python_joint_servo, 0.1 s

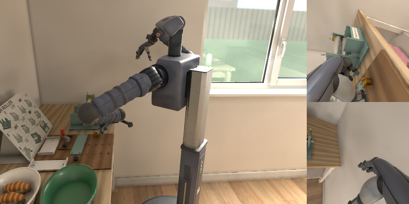R joints 82 73 -43 120 -99 98 -139, 456 -336 418, 0 0 -100, 100 0 0, 96, tips 15 -12 123, 21 106 124, 4 106 125, -13 107 122, -28 104 102. L joints 50 66 -103 135 -21 -59 51, 406 212 62, 51 30 -80, -66 74 -15, 23, tips 15 -21 124, 15 -74 125, 6 -43 74, -10 -40 66, -21 -39 59. Torso joints 814. Base. Camera -498 1188 731, 46 -82 -34, -86 -50 4
right.servo_j([1.423, 1.278, -0.756, 2.091, -1.731, 1.710, -2.429])
right.gripper.move(0.096)
right.move_thumb(0.015, -0.012, 0.123)
right.move_index(0.021, 0.106, 0.124)
right.move_middle(0.004, 0.106, 0.125)
right.move_ring(-0.013, 0.107, 0.122)
right.move_little(-0.028, 0.104, 0.102)
left.servo_j([0.865, 1.154, -1.793, 2.354, -0.375, -1.038, 0.894])
left.gripper.move(0.023)
left.move_thumb(0.015, -0.021, 0.124)
left.move_index(0.015, -0.074, 0.125)
left.move_middle(0.006, -0.043, 0.074)
left.move_ring(-0.010, -0.040, 0.066)
left.move_little(-0.021, -0.039, 0.059)
torso.move(0.814)
base.move(0.000, 0.000, 0.000)

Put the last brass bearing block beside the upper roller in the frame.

left.servo_j([0.879, 1.123, -1.825, 2.354, -0.376, -1.074, 0.741])
left.move_ring(-0.010, -0.041, 0.066)
